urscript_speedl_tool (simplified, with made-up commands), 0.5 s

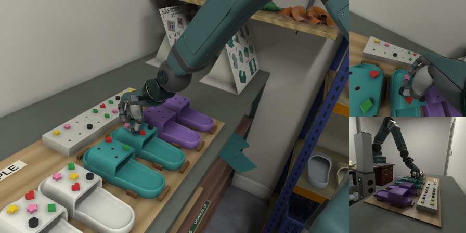R -59 445 676, -11 99 -6, -55 -1 83, 14, tips 17 27 106, 17 68 107, 7 44 73. Base. Camera 518, 8 50 86, 99 -16 0

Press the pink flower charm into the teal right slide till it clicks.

speedl(in_tool([0.002, -0.043, -0.020, 0.13, -0.02, 0.02]), a=5)
rq_move(218)
set_thumb([0.000, 0.000, 0.000])
set_index([0.000, 0.000, 0.000])
set_middle([0.000, 0.000, 0.000])
set_base([0.000, 0.000, 0.000])
